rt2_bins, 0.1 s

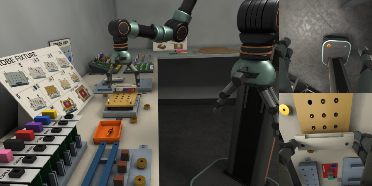R 508 -330 95, 0 0 -100, 73 -68 0, 107, tips 0 -64 146, 12 60 147, -12 60 147. L 485 183 114, 0 0 -100, 0 -100 0, 126, tips 0 75 145, 12 -74 147, -12 -74 147. Base. Camera 941 364 348, -56 -75 -35, -79 61 -5

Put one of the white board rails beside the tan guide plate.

0 128 128 128 128 128 128 69 128 128 128 128 128 128 128 128 128 128 128 128 128 128 128 0 128 128 128 128 128 128 128 128 128 128 128 128
